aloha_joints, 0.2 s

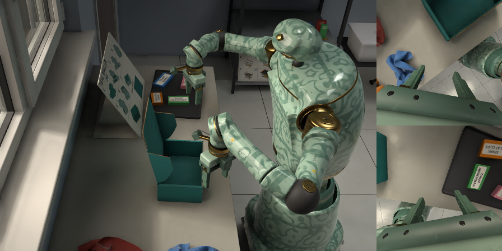R joints 84 52 -59 122 137 -138 98, 463 -234 858, -1 0 -100, 35 -94 0, 73. L joints 110 66 -78 122 143 -126 43, 458 296 918, 1 -1 -100, -84 -54 -1, 69. Torso joints 173. Base. Camera 689 1274 1941, -11 -77 -63, -99 11 4
[1.912, 1.155, -1.359, 2.123, 2.491, -2.196, 0.755, 0.62, 1.465, 0.910, -1.030, 2.134, 2.396, -2.404, 1.705, 0.67, 0.173, 0.000, 0.000, 0.000]

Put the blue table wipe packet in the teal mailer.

[1.917, 1.155, -1.363, 2.114, 2.505, -2.212, 0.744, 0.62, 1.375, 1.004, -0.920, 2.048, 2.377, -2.429, 1.396, 0.67, 0.173, 0.000, 0.000, 0.000]
